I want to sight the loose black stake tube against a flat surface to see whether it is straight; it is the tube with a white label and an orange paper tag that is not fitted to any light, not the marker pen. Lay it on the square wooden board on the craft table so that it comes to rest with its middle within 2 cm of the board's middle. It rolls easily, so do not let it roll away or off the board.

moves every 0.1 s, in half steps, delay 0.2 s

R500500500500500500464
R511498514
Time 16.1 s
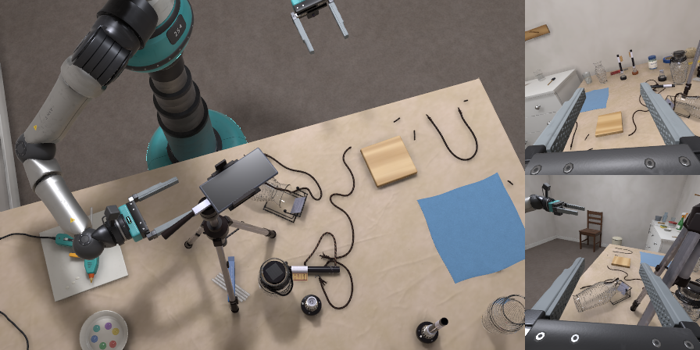C568 R443826371587507549549498413080e354818399 L527820466536506407408518465080e449834553

R526496536
R544500556496500503500
R560510567493502507500
R571518571489504510500
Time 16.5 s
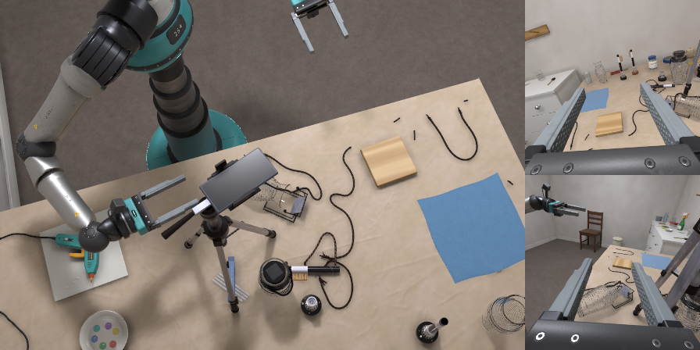C568 R447825377587508549549498413053e354819400 L527820466536506407408518465080e449834553

R578522570488504512500
R586526565488506514500
R588532556486508516500
R589534546485510519500
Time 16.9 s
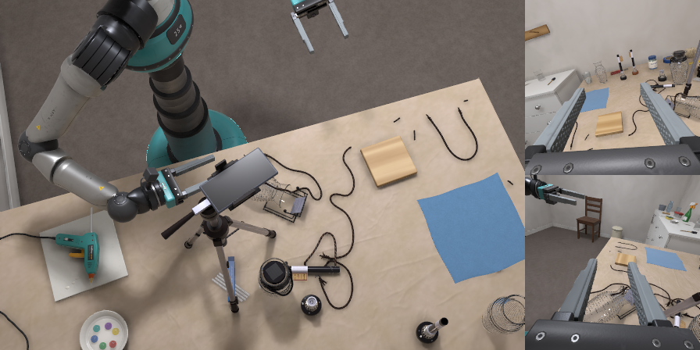C568 R464829392587519546548495412044e354821402 L527820466536506407408518465080e449834553

R587536536485512519500
R583538527485512519500
R578540516485512521500
R576542508485514521500
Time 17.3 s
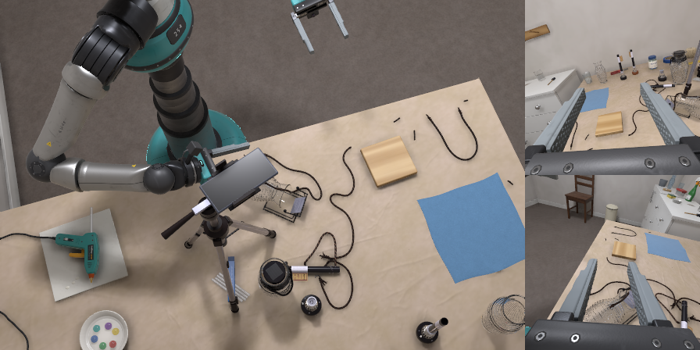C568 R483837402586534537542492410044e362818389 L527820466536507407408518465080e449834553

R581546499484518525500
R584550490482520527500
R580550481483522529500
R571548474483522529500
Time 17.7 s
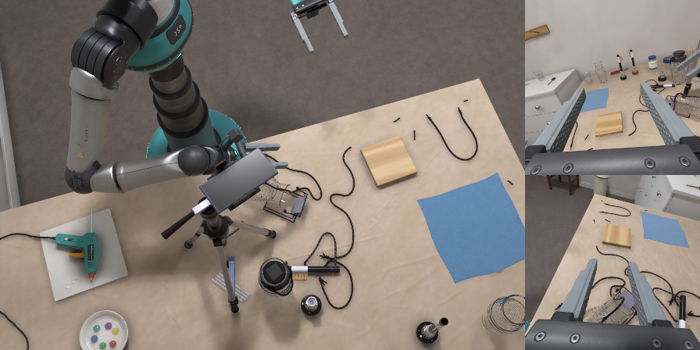C568 R500846403582552522533487407044e382827385 L527820466536506407408518465080e449834553

R564546467483520529500
R559546462485520529500
R552544457485522529500
R545542452485522529500
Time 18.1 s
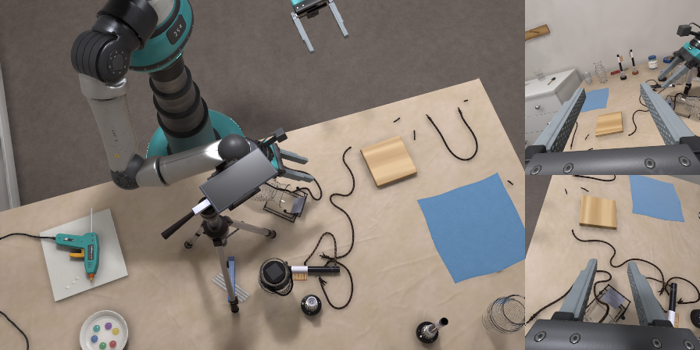C568 R516857396571571502521482404044e406834390 L527820466536507407408518465080e449834553

R540540445486520529500
R534538438486520529500e579464497
R525538429486520529500e572448480
R517538416488522528500e569436474
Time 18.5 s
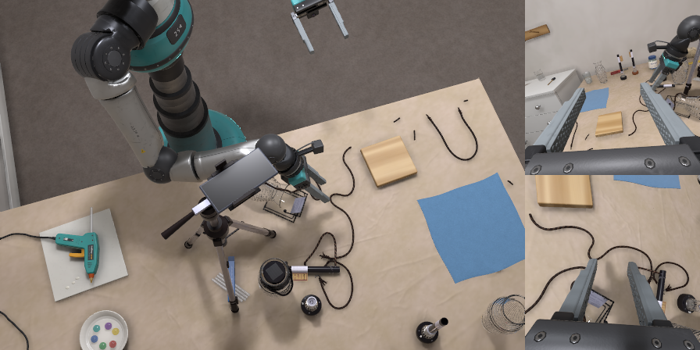C568 R526867385552584485511475404044e426832393 L527820466536507407408518465080e449834553

R499538409488520526500e557436474
R485534407490518524500e541442479
R472528415493514519500e525454482
R469522434494510515500e512470486
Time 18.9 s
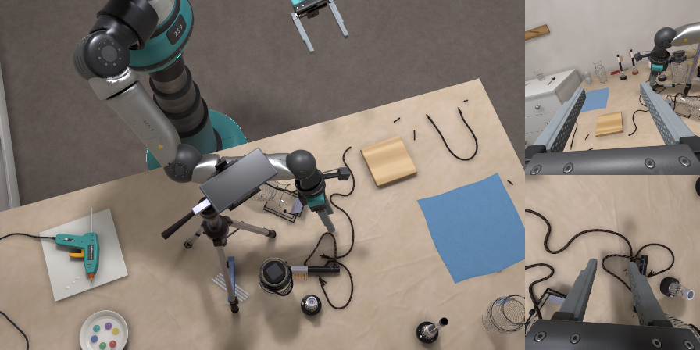C568 R528875367530590470502468405044e441819388 L527820466536506407408518465080e449834553

R472516452495508509500
R478512467497506507500
R487506482
hold
